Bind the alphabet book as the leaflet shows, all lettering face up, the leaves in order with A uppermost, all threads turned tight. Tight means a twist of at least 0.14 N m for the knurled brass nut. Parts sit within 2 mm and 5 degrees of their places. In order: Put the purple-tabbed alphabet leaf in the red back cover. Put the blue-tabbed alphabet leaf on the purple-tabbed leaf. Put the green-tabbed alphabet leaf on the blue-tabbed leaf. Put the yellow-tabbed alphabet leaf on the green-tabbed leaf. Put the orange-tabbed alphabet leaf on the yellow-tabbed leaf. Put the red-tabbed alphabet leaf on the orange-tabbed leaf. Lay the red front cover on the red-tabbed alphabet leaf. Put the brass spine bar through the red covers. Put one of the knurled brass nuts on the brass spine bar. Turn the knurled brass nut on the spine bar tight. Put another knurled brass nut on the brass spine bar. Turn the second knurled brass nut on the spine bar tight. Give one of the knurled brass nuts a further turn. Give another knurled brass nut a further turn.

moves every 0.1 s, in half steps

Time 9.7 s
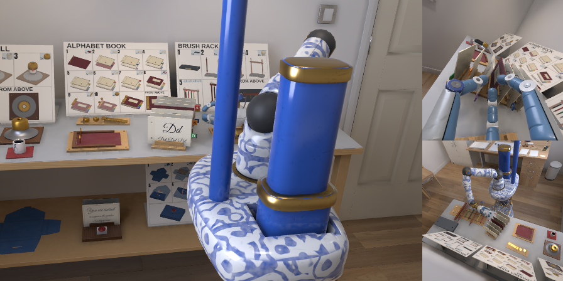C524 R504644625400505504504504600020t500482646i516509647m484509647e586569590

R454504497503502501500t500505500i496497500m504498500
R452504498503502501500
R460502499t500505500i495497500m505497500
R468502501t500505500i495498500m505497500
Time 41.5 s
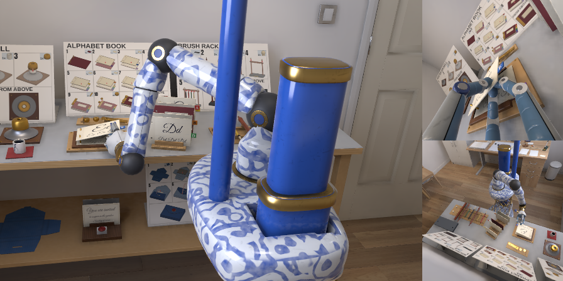C524 R427657599462504592520598504000t500491646i506504646m495504646e472578562

hold
hold
Rt500512494i485491490m514491490
Rt500500499i499500500m501500500
Rt500499500i501500500m499500500
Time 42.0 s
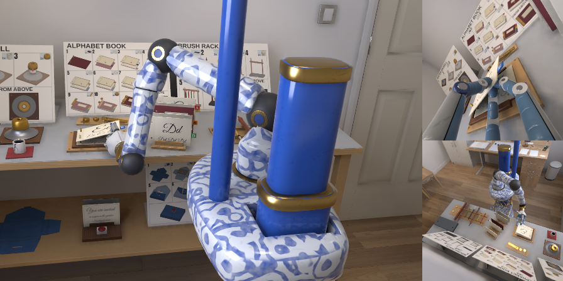C524 R427657599462504592520598504000t500490646i506504646m495504646e472578562

Rt500499500i501501500m499501500
Rt500499499i501501499m499501499
Rt500498499i502501499m498501499
R501502502492498495500t500493500i507503500m493503500
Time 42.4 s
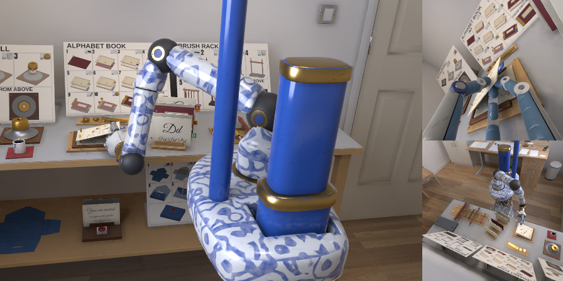C524 R427657600462504592520598504005t500488646i508506646m493506646e472578562

R503506501485498490500t500492500i507503500m492503500
R505506504478498487500t500495501m493503501
R505508504475498485500t500499500
R505508501474498483500
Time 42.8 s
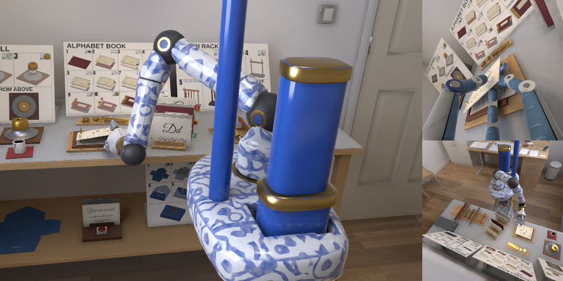C524 R428659600462520590528595490019t500481646i514508646m486508646e476571565

R507508496475498485500t500501500e525460506
R511506484485498490500
R514504473492498495500m499504501
R512502477m499504501
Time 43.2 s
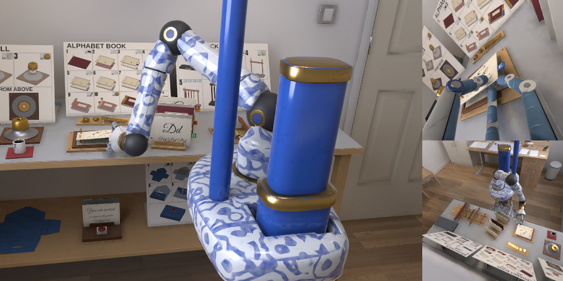C524 R430661597462534586535591479019t500482646i515509646m485508646e480566566

R508498486i501500500m499501500
R504498491
R504500491
R504498491493502497500
